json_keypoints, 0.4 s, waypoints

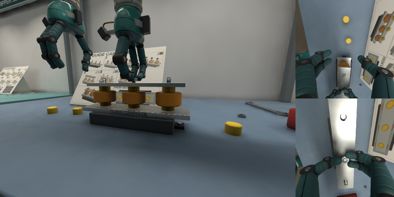R 425 132 105, 7 -2 -100, 100 0 7, 8, tips 0 -15 129, 12 8 131, -12 13 130. L 425 320 154, 1 0 -100, 100 -2 1, 65, tips 0 42 146, 12 -41 147, -12 -41 147. Base. Camera 182 26 100, 95 27 -14, 27 -96 0
{"right": {"points": [416.1, 134.1, 224.4, 410.5, 132.3, 103.7, 438.8, 132.3, 105.7], "thumb": [0.0, -14.9, 128.6], "index": [11.5, 8.2, 130.7], "middle": [-11.5, 13.0, 130.3]}, "left": {"points": [424.5, 319.7, 273.7, 468.1, 319.0, 154.1, 382.7, 320.7, 153.4], "thumb": [0.0, 41.6, 145.5], "index": [11.5, -40.9, 146.8], "middle": [-11.5, -40.9, 146.7]}, "base": [0.0, 0.0, 0.000]}

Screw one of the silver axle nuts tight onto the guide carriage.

{"right": {"points": [421.2, 139.0, 224.4, 419.9, 139.0, 104.0, 432.7, 123.7, 105.5], "thumb": [0.0, -12.1, 127.0], "index": [11.5, 6.2, 129.9], "middle": [-11.5, 9.0, 128.3]}, "left": {"points": [425.5, 320.5, 273.7, 468.3, 318.9, 153.7, 382.6, 320.5, 153.7], "thumb": [0.0, 41.3, 145.6], "index": [11.5, -41.5, 146.8], "middle": [-11.5, -41.5, 146.7]}, "base": [0.0, 0.4, 0.000]}
